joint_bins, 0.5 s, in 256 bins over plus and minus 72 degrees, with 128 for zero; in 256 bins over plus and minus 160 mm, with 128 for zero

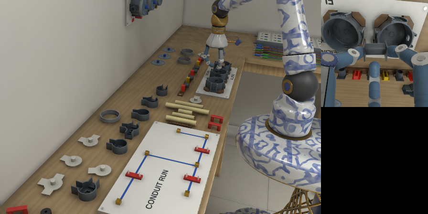R joints 53 23 11 100 -5 59 -103, 379 -314 100, -3 2 -100, 45 89 1, 27, tips 0 -25 146, 24 14 147, -9 5 141. Torso joints 490. Base. Camera 236 1103 655, 23 -84 -49, -96 -29 5

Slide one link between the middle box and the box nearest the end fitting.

129 130 126 128 128 126 130 21 128 128 128 128 128 128 128 128 128 128 128 128 128
